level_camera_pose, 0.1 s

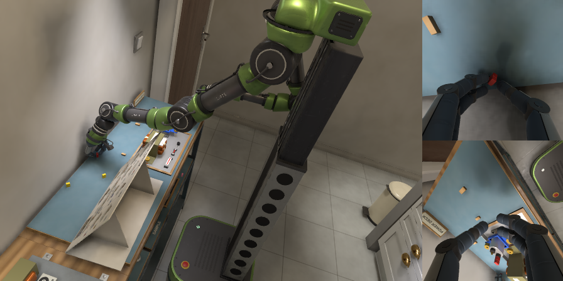R 95 878 1313, -33 94 8, 63 29 -72, 13, tips 0 -16 146, 12 15 147, -12 14 146. L -306 977 1000, -11 97 22, -57 12 -81, 13, tips 0 15 146, 12 -15 147, -12 -14 147. Base. Camera 1021, 13 62 77, 98 -21 0
R524720578467594508563529428013t500500500i500500500m500500500 L424744500489597522443512419013t500500500i500500500m500500500 B500500500

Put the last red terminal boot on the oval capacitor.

Ri500501500m500501501
